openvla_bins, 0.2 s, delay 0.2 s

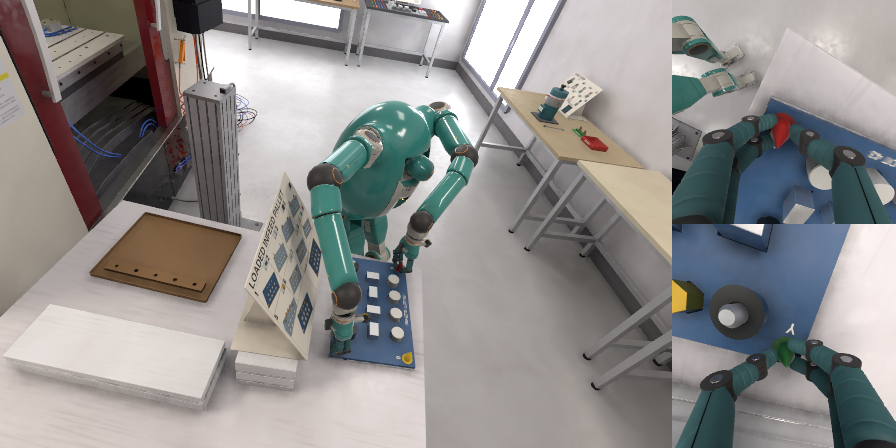R 4 349 1007, -10 75 66, 28 65 -70, 10, tips 0 -15 144, 12 12 146, -12 13 146. L 236 159 1279, -16 71 69, 27 70 -66, 9, tips 0 13 144, 12 -15 146, -12 -12 146. Base. Camera 969, 15 -73 -67

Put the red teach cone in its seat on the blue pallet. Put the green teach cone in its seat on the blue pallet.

128 127 127 128 128 128 17 128 119 131 128 135 130 128 134 130 128 128 128 128 128 128 17 128 134 130 128 119 131 128 125 129 128 128 128
